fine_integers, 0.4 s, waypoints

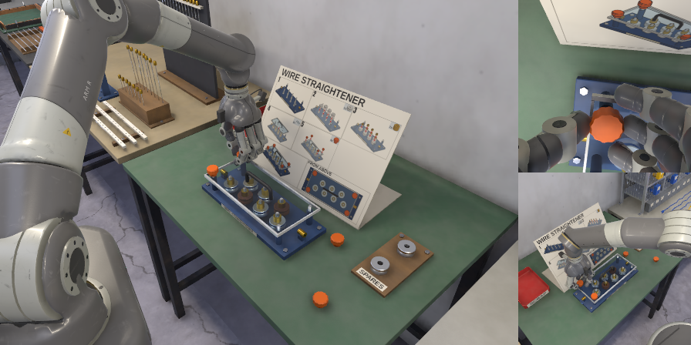R 553 441 92, 0 -1 -100, 26 -97 1, 27, tips 0 -24 175, 30 17 176, 0 26 178, -30 15 176. Base. Camera 161 -420 725, 37 71 -60, 87 -48 -4
55318,44105,9236,31092,4039,-24,2672,0,-2417,17533,3034,1704,17620,0,2585,17821,-3034,1519,17622,0,0,0

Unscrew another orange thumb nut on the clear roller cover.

55394,44042,9222,26150,17450,-30,1213,0,-1336,17220,3034,1678,17677,0,1597,17523,-3034,1488,17609,5,4,-3
